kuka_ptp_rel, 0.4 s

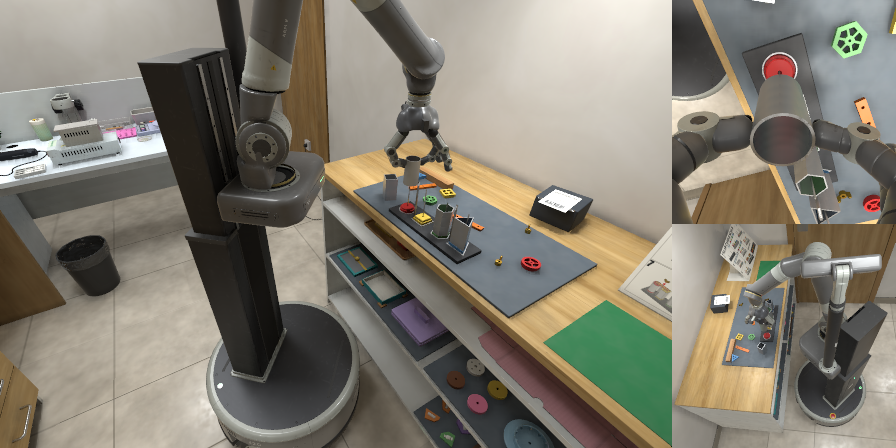R joints -16 9 17 125 -17 52 0, 410 224 179, 2 2 -100, 93 38 3, 38, tips 0 -33 158, 30 95 176, 0 29 160, -30 96 176. Torso joints 774. Base. Camera 406 -704 605, -20 79 -58, 97 23 -2

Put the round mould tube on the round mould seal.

PTP_REL {A1 -1.22, A2 6.28, A3 -0.93, A4 2.44, A5 -0.56, A6 -9.93, A7 5.78}
GRIP(23.8)
